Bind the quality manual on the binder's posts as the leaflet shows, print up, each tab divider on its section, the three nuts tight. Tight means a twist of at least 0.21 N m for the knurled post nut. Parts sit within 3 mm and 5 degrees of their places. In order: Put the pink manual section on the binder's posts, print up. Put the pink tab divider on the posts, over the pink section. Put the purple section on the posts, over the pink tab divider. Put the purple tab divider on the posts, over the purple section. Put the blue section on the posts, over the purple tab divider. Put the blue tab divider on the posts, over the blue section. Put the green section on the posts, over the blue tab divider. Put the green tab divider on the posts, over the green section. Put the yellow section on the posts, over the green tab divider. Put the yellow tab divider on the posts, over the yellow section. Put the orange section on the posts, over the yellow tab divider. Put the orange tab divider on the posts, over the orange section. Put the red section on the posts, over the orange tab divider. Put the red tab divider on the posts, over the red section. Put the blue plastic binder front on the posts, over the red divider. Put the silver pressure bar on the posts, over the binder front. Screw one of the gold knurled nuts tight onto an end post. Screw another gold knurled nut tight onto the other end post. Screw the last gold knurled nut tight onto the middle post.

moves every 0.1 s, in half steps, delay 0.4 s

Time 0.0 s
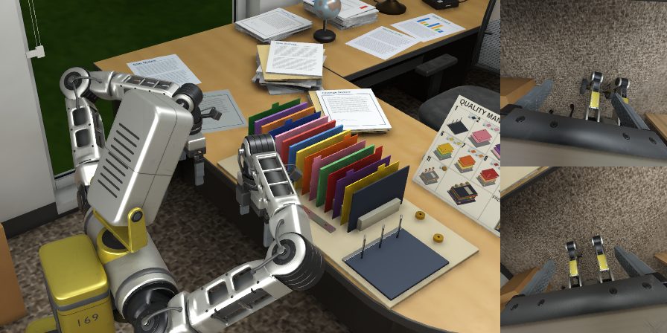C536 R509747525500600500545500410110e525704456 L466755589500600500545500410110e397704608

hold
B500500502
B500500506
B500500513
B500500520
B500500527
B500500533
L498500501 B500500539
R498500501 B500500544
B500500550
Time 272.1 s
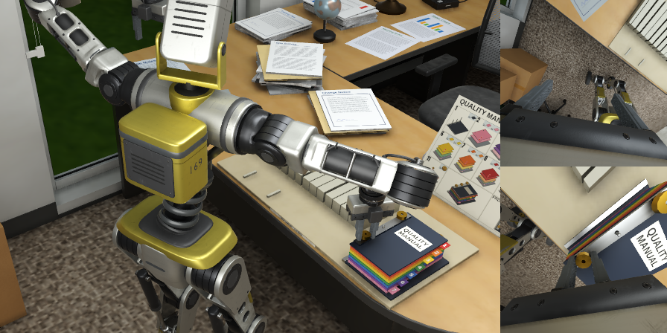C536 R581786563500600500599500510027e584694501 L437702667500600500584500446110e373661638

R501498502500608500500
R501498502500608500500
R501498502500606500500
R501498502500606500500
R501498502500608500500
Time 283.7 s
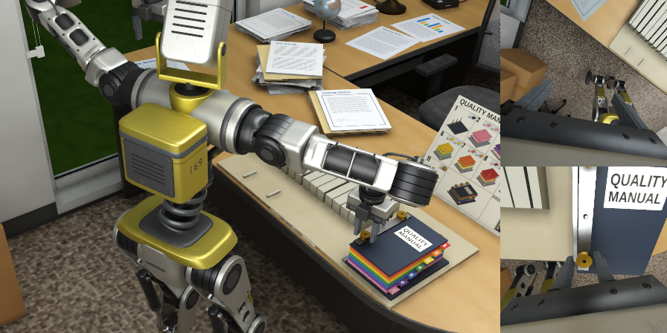C536 R581786563500600500585500447036e584694501 L437702667500600500584500446110e373661638

R500500500500394500500
R500500500500392500500
R500500500500392500500
R500500500500400500500
R500500500500436500500
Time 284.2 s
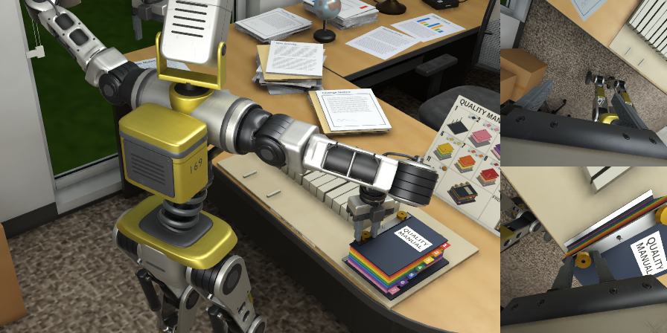C536 R581786563500600500591500541036e584694501 L437702667500600500584500446110e373661638

hold
hold
R500500500500500500464
hold
hold
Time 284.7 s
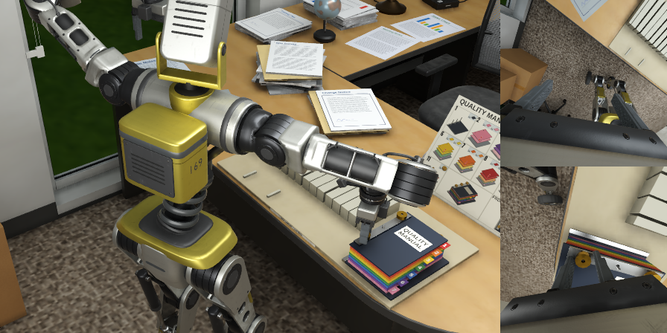C536 R581786563500600500537500593036e584694501 L437702667500600500584500446110e373661638

hold
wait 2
R501500502502542499504
R501500502502586499500
R501500502500604500500
R501500502500604500500
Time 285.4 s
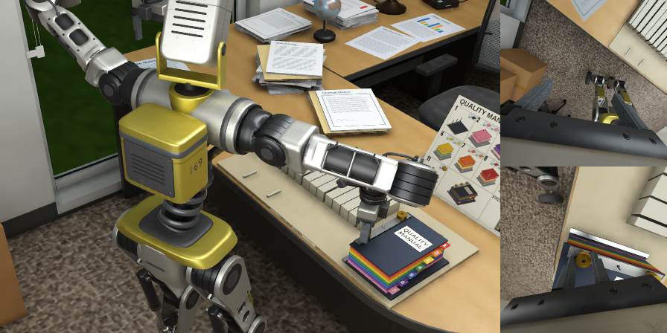C536 R581786563499600500536501593027e584694501 L437702667500600500584500446110e373661638

R501500502499604498500
R501500502499604498500
R501500502500604500500
R501500502502606499500
R501500502502606499500
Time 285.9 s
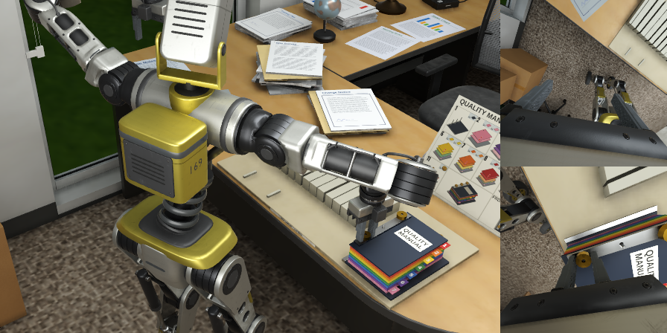C536 R581786563500600500591500542027e584694501 L437702667500600500584500446110e373661638

R501500502500604500500
R501500502500604500500
R501500502500604500500
R501500502500604500500
R501500502499606498500
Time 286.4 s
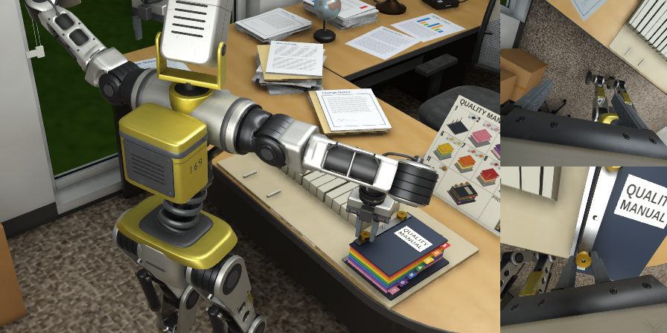C536 R581786563500600500591500459027e584694501 L437702667500600500584500446110e373661638

R501500502499606498500
R501498502500598500500
R498498501500562500500
R498500501500524500500
R498500501500506500504
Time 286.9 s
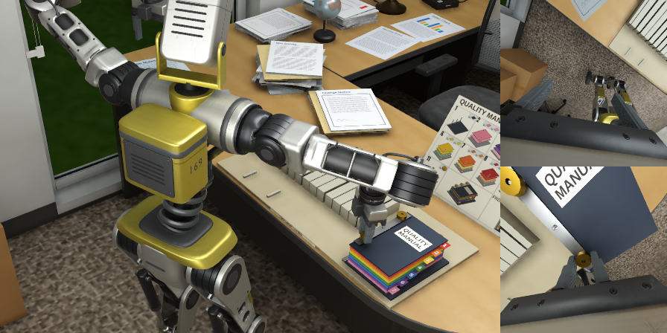C536 R581786563500600500510500401027e584694501 L437702667500600500584500446110e373661638

hold
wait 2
R498500501500540500500
R498500501500572500500
R499500503500558500504
R499500503500524500504
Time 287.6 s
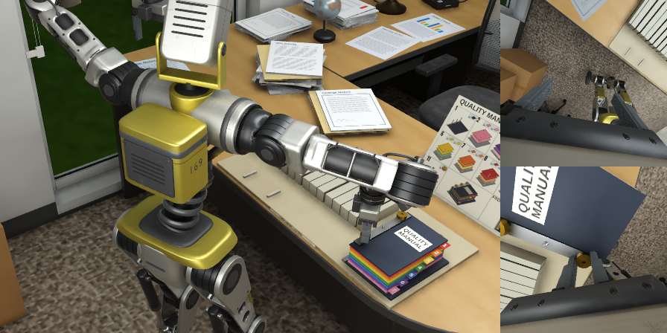C536 R582786562500600499473499404025e584694501 L437702667500600500584500446110e373661638

hold
hold
hold
hold
R501500502503502501513
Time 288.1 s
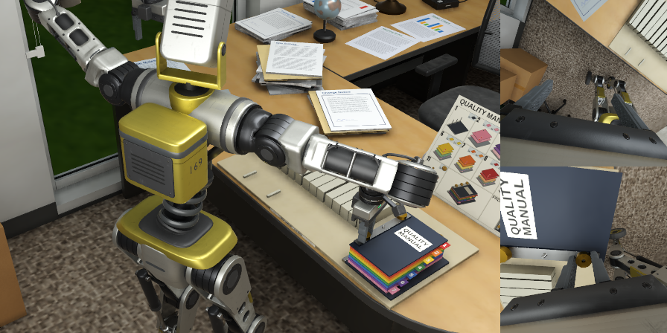C536 R581786563500600499442499418027e584694501 L437702667500600500584500446110e373661638

hold
R499500498500500500500
R499500498
hold
hold
R500482500
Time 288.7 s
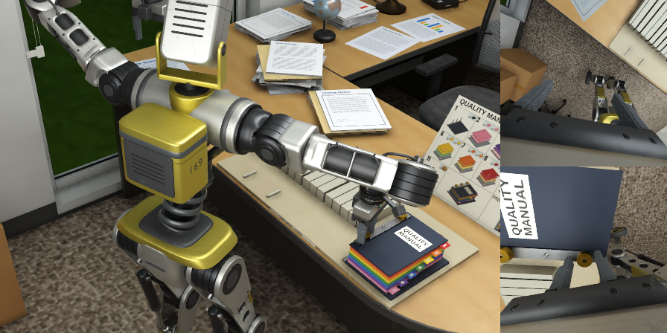C536 R581786563500600500441500419040e584694501 L437702667500600500584500446110e373661638

R507466503500494500503
R538470516500466500500
R574486527500436500500
R596496536500418500500
R603498539500412500500
R603500539500408500500e512568537
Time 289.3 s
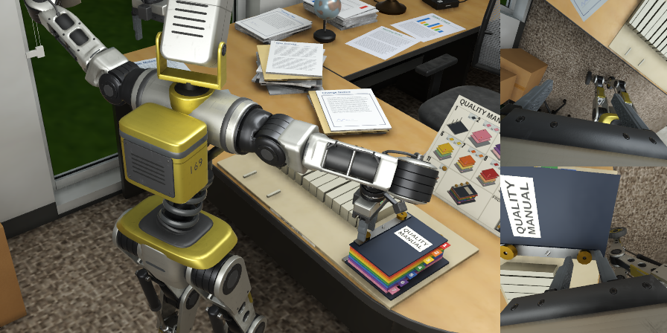C536 R582783563500600500443500418043e584691501 L437702667500600500584500446110e373661638

R605500538499408498500e513560546
R606500540501408497500
R606502540499408498500
R606502540499408498500
R599508537499414498500
